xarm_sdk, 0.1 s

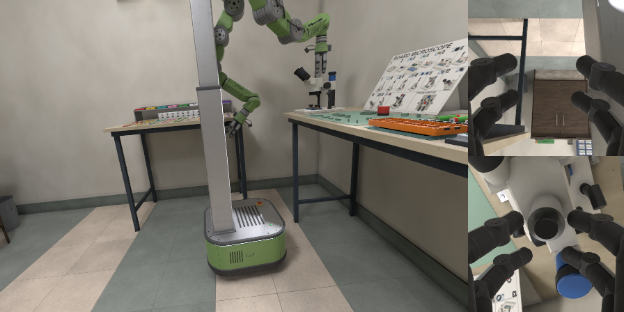R 549 106 1055, -1 0 -100, 41 91 0, 37, tips 19 -26 147, 18 26 147, -18 22 146, -18 -21 146. L -12 205 732, -67 8 -74, -11 -99 0, 50, tips 18 33 147, 18 -33 147, -18 -33 147, -18 33 147. Base. Camera -150 -1167 943, 11 96 -26, 99 -14 -8
right.set_servo_cartesian([548.7, 105.8, 1055.0, -179.8, -0.6, 155.7])
right.set_gripper_position(247)
right.move_thumb(18.6, -26.3, 146.8)
right.move_index(18.4, 26.3, 146.6)
right.move_middle(-18.4, 21.6, 145.6)
right.move_ring(-18.4, -21.3, 145.5)
left.set_servo_cartesian([-11.5, 205.3, 731.7, -179.8, 42.3, -6.0])
left.set_gripper_position(336)
left.move_thumb(18.4, 33.0, 146.5)
left.move_index(18.4, -32.8, 146.9)
left.move_middle(-18.4, -32.8, 146.9)
left.move_ring(-18.4, 32.8, 146.9)
base.move(0.0, 0.0, 0.0)

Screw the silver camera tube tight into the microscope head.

right.set_servo_cartesian([549.9, 114.3, 1055.0, -179.9, -0.3, 183.2])
right.set_gripper_position(233)
right.move_thumb(18.6, -25.3, 147.1)
right.move_index(18.4, 25.2, 146.9)
right.move_middle(-18.4, 24.7, 146.2)
right.move_ring(-18.4, -24.2, 145.9)
left.set_servo_cartesian([-11.6, 205.4, 731.7, -179.8, 42.2, -6.0])
left.set_gripper_position(338)
left.move_thumb(18.4, 32.9, 146.5)
left.move_index(18.4, -33.1, 147.0)
left.move_middle(-18.4, -33.1, 147.0)
left.move_ring(-18.4, 33.1, 147.0)
base.move(-0.1, 0.0, 0.0)
